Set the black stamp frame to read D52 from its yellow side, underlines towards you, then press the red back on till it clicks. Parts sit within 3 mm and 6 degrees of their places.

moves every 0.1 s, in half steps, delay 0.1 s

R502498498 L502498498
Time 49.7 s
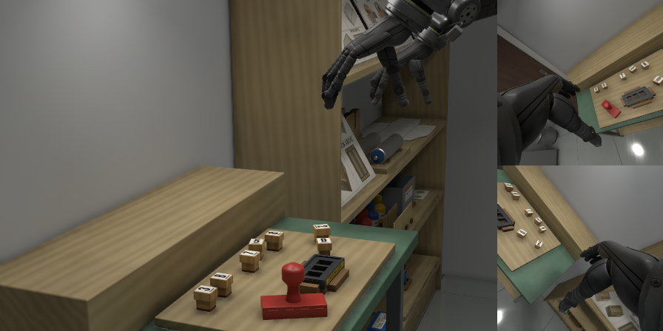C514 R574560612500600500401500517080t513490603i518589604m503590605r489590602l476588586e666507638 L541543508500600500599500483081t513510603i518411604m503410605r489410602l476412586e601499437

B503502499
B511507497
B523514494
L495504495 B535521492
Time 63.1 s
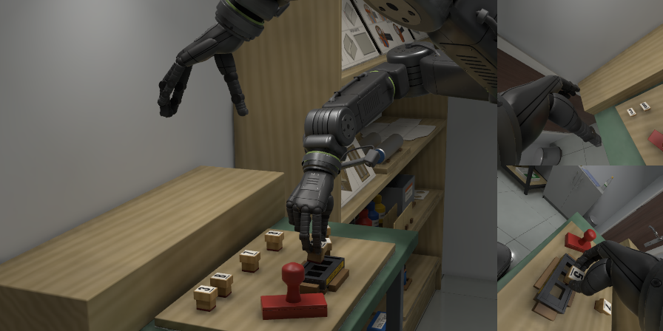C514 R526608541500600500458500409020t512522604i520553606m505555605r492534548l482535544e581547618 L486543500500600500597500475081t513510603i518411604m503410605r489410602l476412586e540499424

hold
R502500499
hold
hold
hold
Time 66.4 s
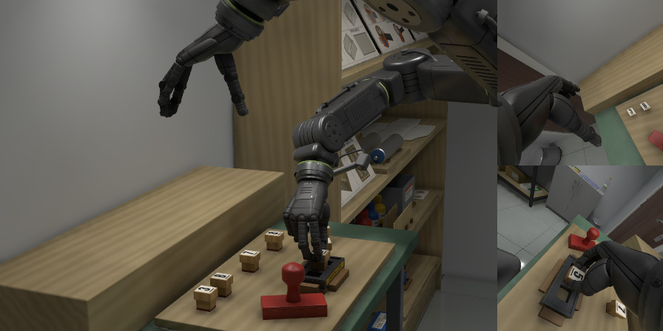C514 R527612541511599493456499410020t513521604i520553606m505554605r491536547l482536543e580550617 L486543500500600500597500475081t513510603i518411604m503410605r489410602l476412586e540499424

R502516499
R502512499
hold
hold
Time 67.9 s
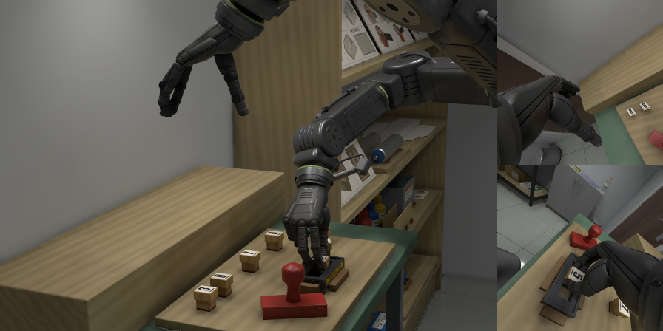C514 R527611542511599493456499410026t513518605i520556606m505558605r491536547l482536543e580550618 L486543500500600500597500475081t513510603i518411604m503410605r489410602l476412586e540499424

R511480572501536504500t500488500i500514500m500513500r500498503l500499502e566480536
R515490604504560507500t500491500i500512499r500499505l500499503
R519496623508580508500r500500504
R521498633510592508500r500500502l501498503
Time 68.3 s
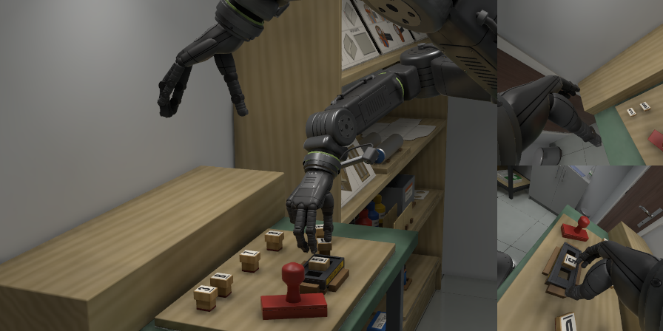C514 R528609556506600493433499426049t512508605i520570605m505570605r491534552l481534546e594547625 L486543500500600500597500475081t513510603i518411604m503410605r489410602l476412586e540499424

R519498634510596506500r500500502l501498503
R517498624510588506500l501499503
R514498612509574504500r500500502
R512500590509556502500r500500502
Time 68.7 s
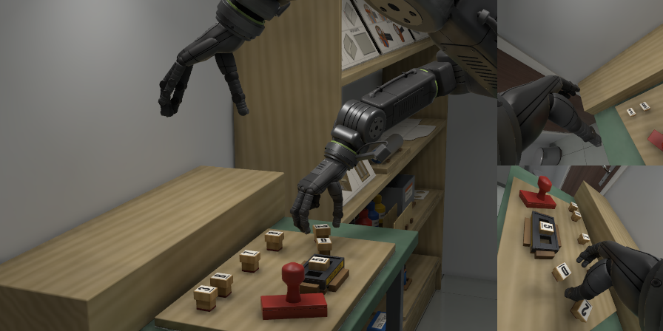C514 R531609577500600496405499468051t512507605i520571605m505571605r492534554l482532549e612547629 L486543500500600500597500475081t513510603i518411604m503410605r489410602l476412586e540499424

R508502570506538500500l500500501
R506504544506522500500
R505502526
R503502510502504499500
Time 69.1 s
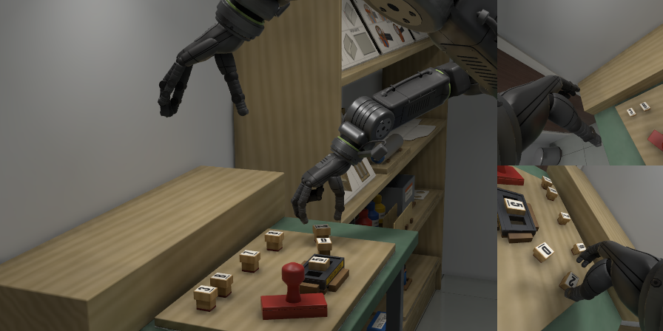C514 R532610586500600499401500484051t512507605i520571605m505571605r492534555l482532550e617548629 L486543500500600500597500475081t513510603i518411604m503410605r489410602l476412586e540499424

hold
hold
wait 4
R502512499t500504500i500494500m500495500
R502524499502502499500
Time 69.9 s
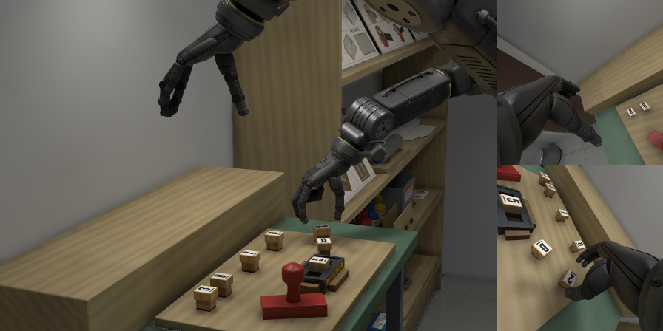C514 R532610587500600499401500485050t512508605i520571605m505571605r492534555l482532550e618548629 L486543500500600500597500475081t513510603i518411604m503410605r489410602l476412586e540499424

R504530499t500504500i500495500m500495500
R504526499t500504500i500495500m501495500
R502516499t500504500i500495500m501495500
Rt500504500i500495500m500495500
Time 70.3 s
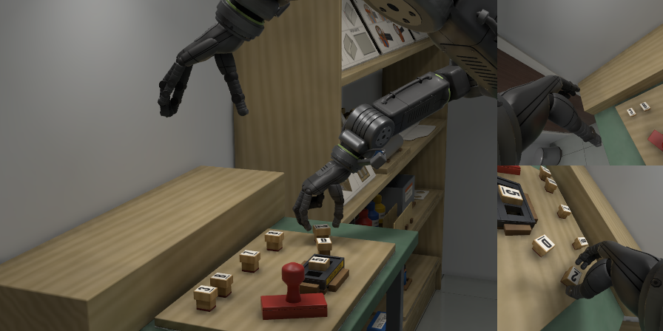C514 R532614587500600500401500486040t512512605i520564605m505565605r492534555l482532550e617549629 L486543500500600500597500475081t513510603i518411604m503410605r489410602l476412586e540499424

R501502498t500504500i500496500m500495500
Rt500505500i500496500m500495500
Rt500505500i500496500m500495500
Rt500505500i500496500m500494500
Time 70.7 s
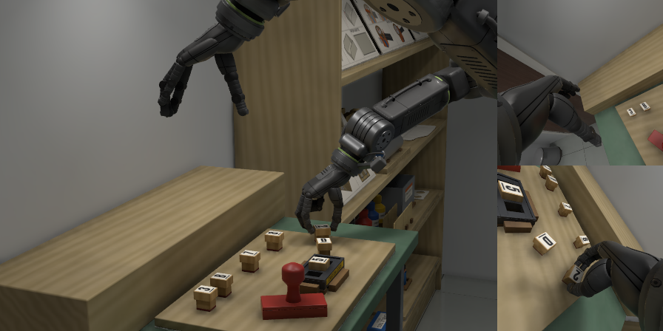C514 R532615588500600500401500486028t513517605i520558605m506558606r492534555l482532550e616549629 L486543500500600500597500475081t513510603i518411604m503410605r489410602l476412586e540499424

Rt500502499i499500500m500499499
R501496498t501509498i499497499m500497498r500500499l500500499
R501484498501496502500t501516496i499494498m499494497r500500497l501500498
R501466498501490502500t501519495i499492498m499491497
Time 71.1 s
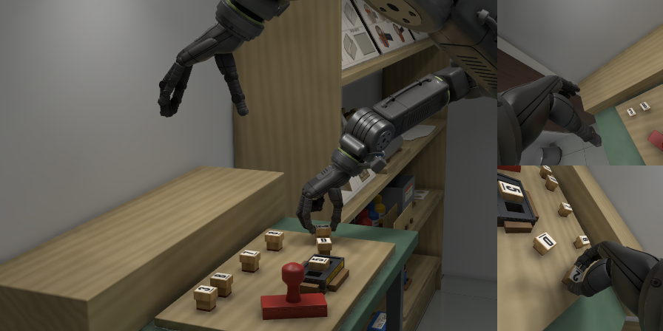C514 R532615587500600500401500486025t513519604i520557605m506557605r492534555l482532550e616549629 L486543500500600500597500475081t513510603i518411604m503410605r489410602l476412586e540499424

R502450493500470500500l501500498
R502442485500446500500i499491498m500491497r500500498l501500498e502478501
R500446471500424500500r500500498
R497454457500408500500r500500498l500500498
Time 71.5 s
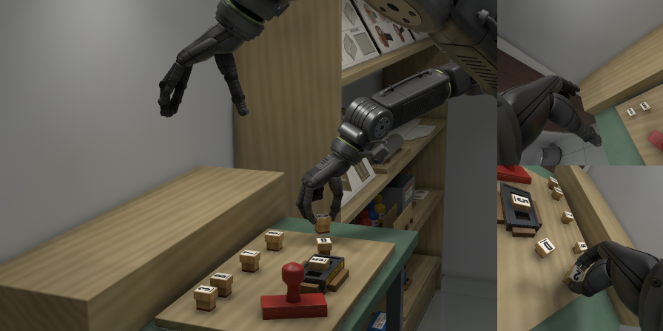C514 R532608586500600500405500467024t512520604i519557605m505556605r492534552l483532547e618546629 L486543500500600500597500475081t513510603i518411604m503410605r489410602l476412586e540499424

R496468447500400500500
R495478443500396500500r500500498l500500498
R497488443500396500500
R499494442498396501500e412498482 Le501500502
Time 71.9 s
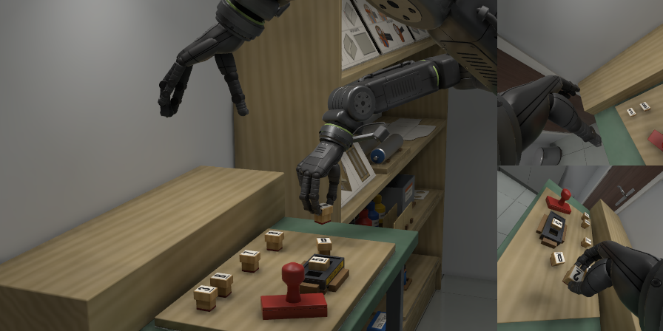C514 R532603578500600501437501423024t512520604i519556605m505556605r492534550l483532545e609545629 L486543500500600500597500475081t513510603i518411604m503410605r489410602l476412586e540498424

R499498442498396501500r500501498l500501499
R497498443500396500500
R498498445500396500500
R498498445499396498500e393506456
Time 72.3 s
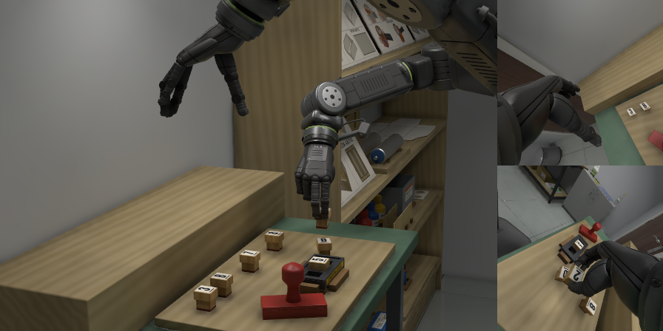C514 R531602569500600500491500400024t512520604i519556605m505556605r492535548l482533544e594546624 L486543500500600500597500475081t513510603i518411604m503410605r489410602l476412586e540498424

R499500442499396498500e390490447 Le499504502
R498498440500396500500e389464434
R498498438500396500500e388444420
R497500436502398499500e390436407
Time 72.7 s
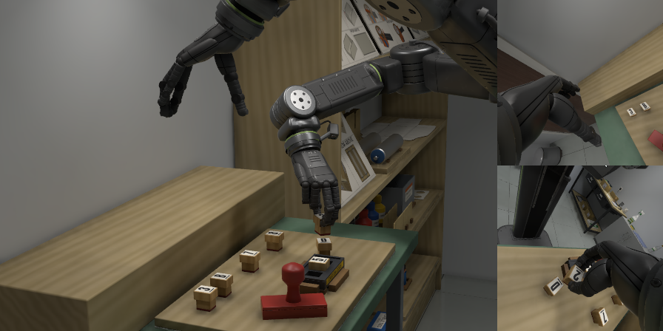C514 R531602560500600499548500412024t512520604i519556605m505556605r492535548l482533544e576542615 L486543500500600500597500475081t513510603i518411604m503410605r489410602l476412586e540499424

R497504436502406499500e398434397
R498512440502418501500e412438395
R498524455501440502500e436464418
R501532473500462500500e458492445
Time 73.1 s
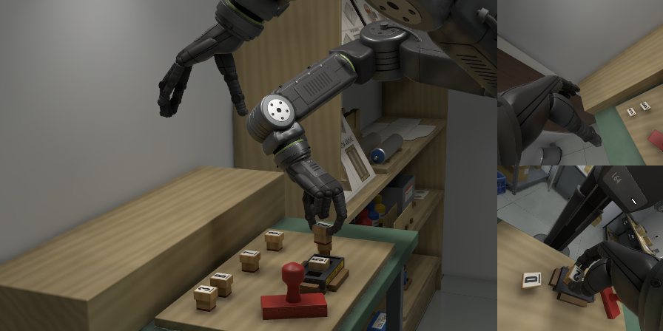C514 R530603551500600500583500444024t512520604i519556605m505556605r492535548l482533544e564534603 L486543500500600500597500475081t513510603i518411604m503410605r489410602l476412586e540499424

R501530487500482500500e478506471
R503520497e488510487
R502510499
hold
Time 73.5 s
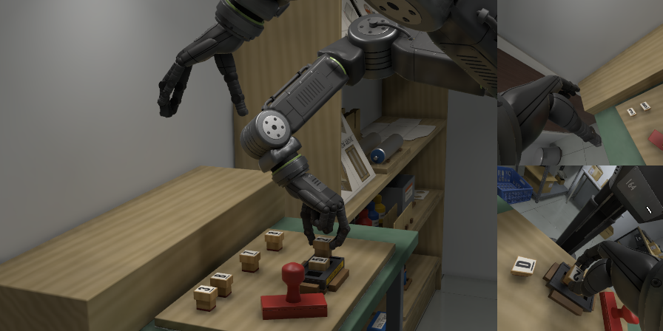C514 R530608547500600500591500459024t512520604i519556605m505556605r492535548l482533544e559532596 L486543500500600500597500475081t513510603i518411604m503410605r489410602l476412586e540499424

hold
hold
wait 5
R504500499502498499500
R504502499503496497500e492494486
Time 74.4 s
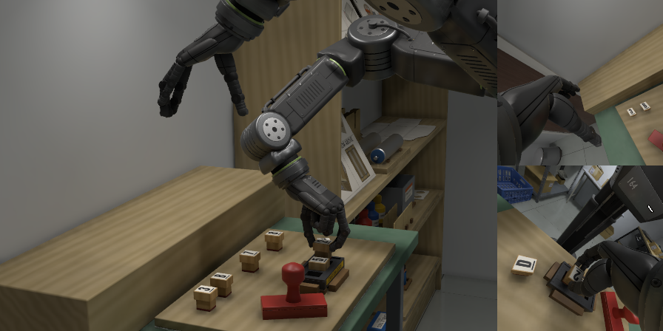C514 R530609547500600500591500458024t512520604i519556605m505556605r492535548l482533544e559533596 L486543500500600500597500475081t513510603i518411604m503410605r489410602l476412586e540499424

R504504499
R504508499503496497500
R504512499
R504516501
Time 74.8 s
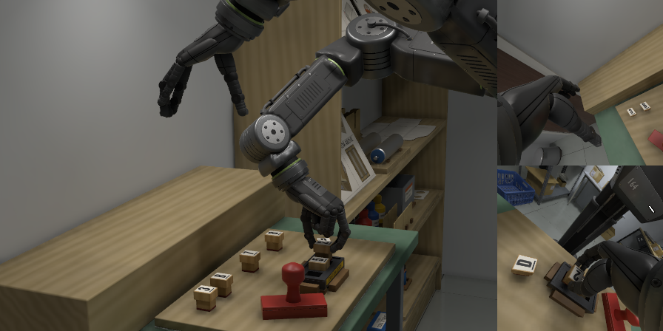C514 R530610547502600502592499460024t512520604i519556605m505556605r492535548l482533544e557532594 L486543500500600500597500475081t513510603i518411604m503410605r489410602l476412586e540499424

R502518501
R502518499
R502516499
R502512499
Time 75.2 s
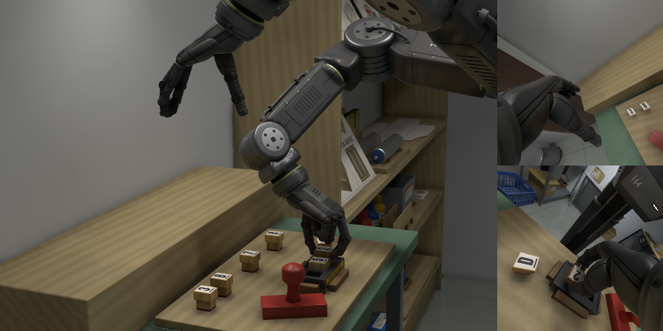C514 R530613547502600502592499461024t512520604i519556605m505556605r492535548l482533544e557534593 L486543500500600500597500475081t513510603i518411604m503410605r489410602l476412586e540499424

hold
hold
R502500499
hold
hold
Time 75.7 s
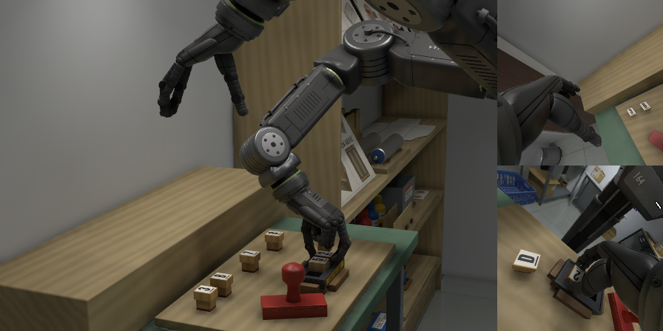C514 R530614547502600502592499461024t512520604i519556605m505556605r492535548l482533544e557535593 L486543500500600500597500475081t513510603i518411604m503410605r489410602l476412586e540499424

Rt500509498i500496499m500495499
R502496499t500499500i500499500m500499500
R502494501i500501500m500501500
R502490501t500499500i500502500m500502500
R502478501500504500500t500499500i500503500m500502500
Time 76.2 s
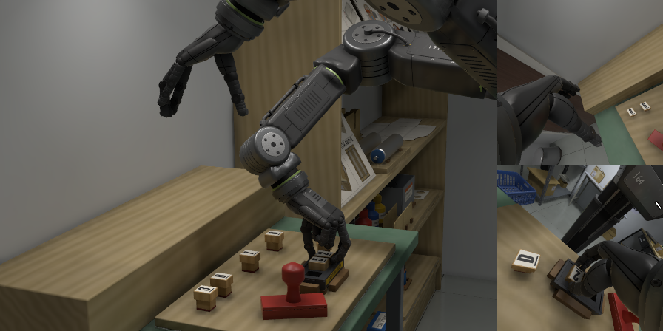C514 R530614547502600502592499461027t512517604i520557605m505557606r492535548l482533544e557535593 L486543500500600500597500475081t513510603i518411604m503410605r489410602l476412586e540499424

R503466503498510501500t500498500i500503500m500503500
R503460518498530501500t500492500i500508500m500509500r500500502l500500502e524476529
R505464534499550502500t500491500i500511500m500511500r500499505l500499503e543476551
R507474548499574502500e560482569
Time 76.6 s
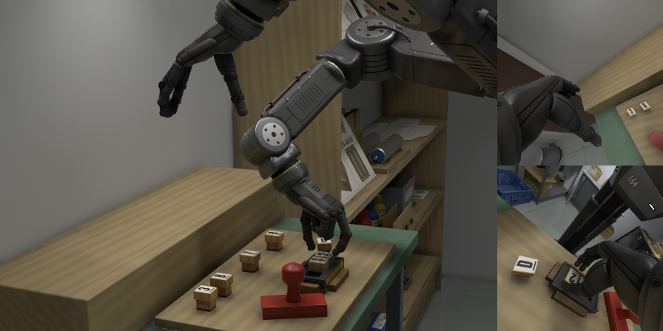C514 R530609548502600502588499453038t512513605i520564605m506564606r492535549l482533545e560531598 L486543500500600500597500475081t513510603i518411604m503410605r489410602l476412586e540499424

R509484556499588502500l500500504e577506587
R507492558499596502500r500500502l500500503e589530594
R507498558499598502500e600546593
R507502556499592502500r500500502l500500502
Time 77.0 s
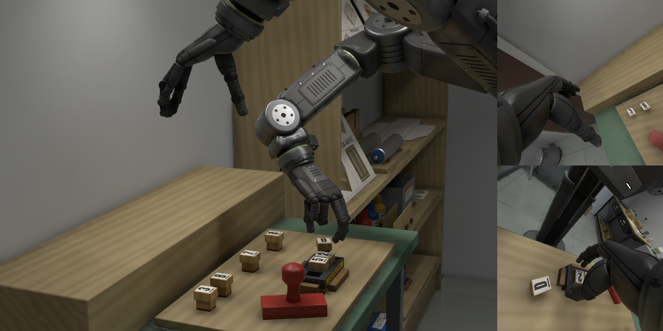C514 R531606557501600501556500417050t512508604i520571605m506570606r492534553l482533549e574534613 L486543500500600500597500475081t513510603i518411604m503410605r489410602l476412586e540499424

R507506550499582502500
R507512542498564501500
R504516532498550501500
R503516520500532500500e532520518
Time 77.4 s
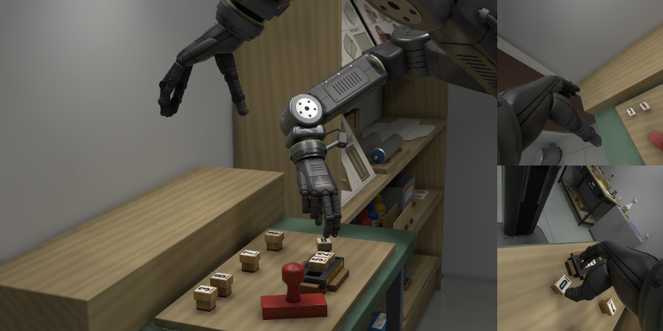C514 R532607566500600500514500401050t512508604i520571605m506570606r492534555l482533550e587537621 L486543500500600500597500475081t513510603i518411604m503410605r489410602l476412586e540499424

R503512510500518500500e520518511
R501506504501508502500e510514506
hold
hold
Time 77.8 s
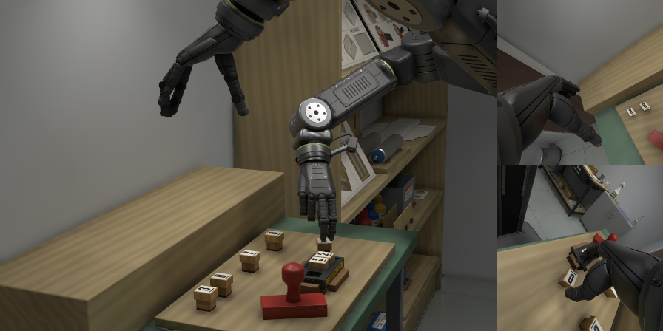C514 R532610568500600500502500400050t512508604i520571605m506570606r492534555l482533550e590539623 L486543500500600500597500475081t513510603i518411604m503410605r489410602l476412586e540499424

R501498498500500500500
hold
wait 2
R501512498t501505500i500495500m500494499
R501526496
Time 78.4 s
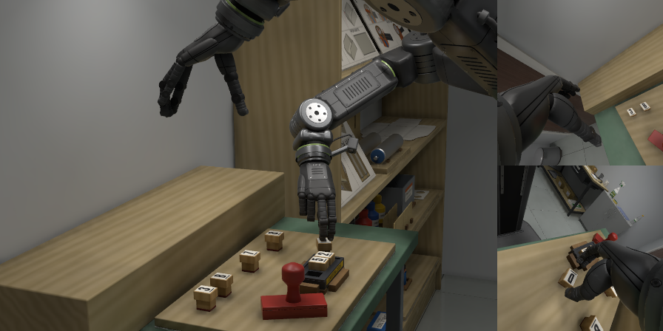C514 R532610568500600500502500400048t512509604i520570605m506569606r492534555l482533550e590540623 L486543500500600500597500475081t513510603i518411604m503410605r489410602l476412586e540499424

R501532496t500505500i500495500m500495500
R501528496t500504500i500495500m500495500
R503518497t500504500i500495500m500495500
Rt500504500i500495500m500495500
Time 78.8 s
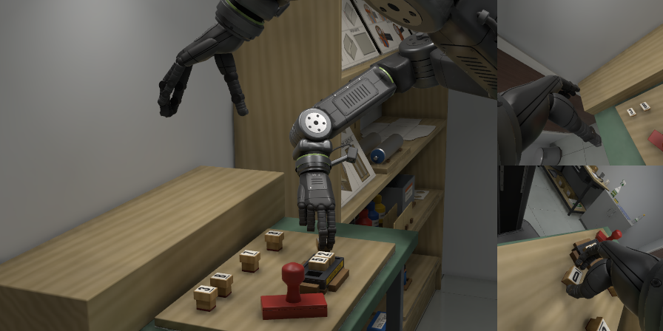C514 R532615567500600500502500400035t513514604i520563605m506561605r492534555l482533550e588542622 L486543500500600500597500475081t513510603i518411604m503410605r489410602l476412586e540499424

Rt500504500i500495500m500495500
Rt500504500i500495500m500495500
Rt500504500i500494500m500495500
Rt500499500i500494500m499500500
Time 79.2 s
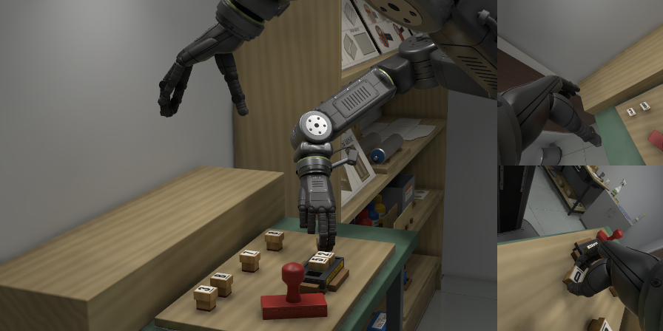C514 R532615567500600500502500400026t513517605i520557606m506556606r492534555l482533550e589542622 L486543500500600500597500475081t513510603i518411604m503410605r489410602l476412586e540499424

Rt500504499i500498499m500498499
R502496499t501512497i499497498m500495498r500500499l501500498
R502484499t502519495i499494498m500492497r500500497
R501468498500496500500t502519495i499492498m499492497
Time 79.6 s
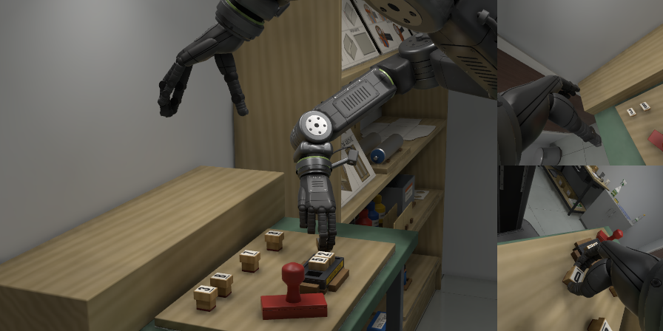C514 R532615567500600500502500400024t513519604i520556605m505556605r492534554l482533549e589542622 L486543500500600500597500475081t513510603i518411604m503410605r489410602l476412586e540499424

R499448488500480500500i499491498m499491497r500500498l501500498
R495434474500460500500t501517496r500500498e466472480
R489438451500438500500r500500498l500500498
R486452431502424499500r500500498l500500498
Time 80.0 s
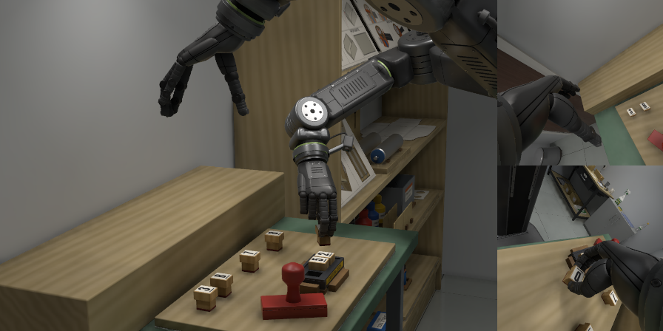C514 R531606564499600500520500402024t513519604i520556605m505556605r492534551l483533547e585538620 L486543500500600500597500475081t513510603i518411604m503410605r489410602l476412586e540499424

R482472416502414499500
R482486410502412499500r500500498l500500498e387496412
R481494406500410500500e387488396
R483500405500412500500e394478383
